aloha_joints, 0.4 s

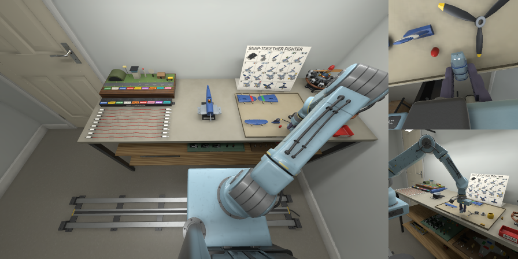R joints 48 51 1 93 -12 41 -57, 440 -410 50, 0 0 -100, 0 -100 0, 25. Torso joints 549. Base. Camera 9 184 722, 53 0 -85, -1 -100 0
[0.840, 0.896, 0.023, 1.631, -0.211, 0.711, -0.990, 0.35, 0.549, 0.000, 0.000, 0.000]

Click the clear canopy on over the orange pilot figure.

[0.779, 0.830, 0.018, 1.701, -0.202, 0.707, -0.937, 0.00, 0.549, 0.000, 0.000, 0.000]
